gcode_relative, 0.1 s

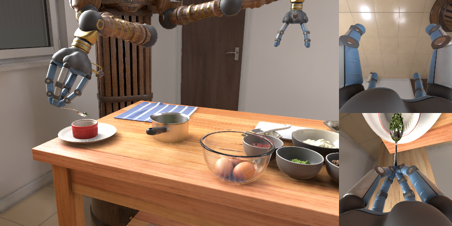R 830 -438 146, 21 -46 -86, 91 -22 35, 0, tips 0 -9 179, 10 1 179, 0 9 180, -10 0 180. L 524 813 302, 0 0 -100, 0 -100 0, 195, tips 0 110 179, 110 0 179, 0 -110 179, -110 0 179. Camera 1791 -439 365, -89 36 -28, 37 93 1

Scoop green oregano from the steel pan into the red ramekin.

T1 G91 G1 X-2.6 Y5.7 Z3.5 A-4.8 B-2.1 C0.1 S0.0
T2 G91 G1 X0.3 Y-0.8 Z0.2
